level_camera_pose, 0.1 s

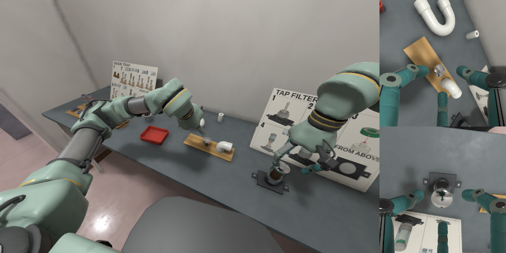R 316 340 236, 0 100 0, -63 0 77, 69, tips 0 -43 147, 37 21 146, -37 21 146. L 29 334 408, 30 79 54, 39 -61 69, 51, tips 0 33 147, 29 -17 146, -29 -17 146. Base. Head 15 40. Camera 502, 0 64 76, 100 0 0
R579585309500600500437500577069t500500500i500500500m500500500 L507583352530579554539439569051t500500500i500500500m500500500 B500500500 E500500

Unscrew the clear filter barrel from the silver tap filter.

R580592311500600500425500566070i501500500m499500500 L507583352530579554539439569052m499501500
